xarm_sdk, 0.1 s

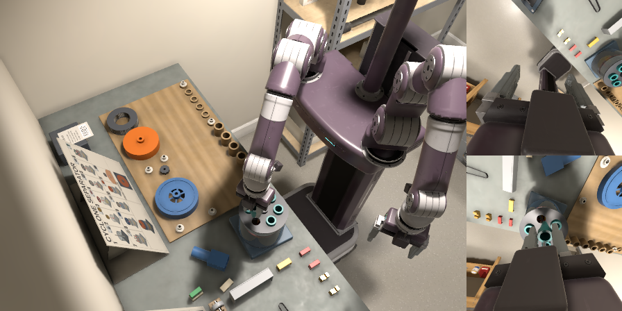R 450 111 236, 0 -1 -100, 44 -90 0, 31. L 233 412 320, 0 1 -100, 53 -85 0, 94. Base. Camera 806 540 1313, -31 -47 -82, -85 53 1
right.set_servo_cartesian([450.2, 110.7, 236.0, 179.8, 0.3, 26.4])
right.set_gripper_position(279)
left.set_servo_cartesian([233.5, 412.0, 320.1, -179.8, -0.3, 32.0])
left.set_gripper_position(850)
base.move(0.0, 0.0, 0.0)

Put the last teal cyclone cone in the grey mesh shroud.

right.set_servo_cartesian([446.1, 118.2, 223.3, 180.1, 0.0, 26.6])
right.set_gripper_position(0)
left.set_servo_cartesian([233.7, 411.3, 320.2, -179.8, -0.3, 32.0])
